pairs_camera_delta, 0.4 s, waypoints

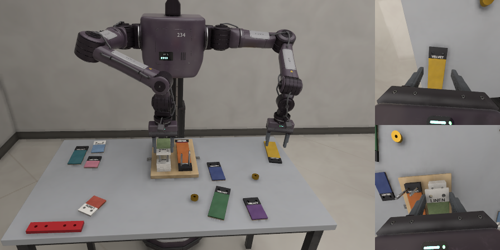R -98 99 1083, -3 88 47, -100 2 -9, 57. L 412 88 1235, -3 88 47, -99 -8 9, 70. Base. Camera 1553, 3 -88 -47

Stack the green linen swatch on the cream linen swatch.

R: position x=-1 y=+12 z=+8 grip=-10 | L: position x=+0 y=+3 z=+1 | base forward=+0 left=+0 turn_left=+0.0
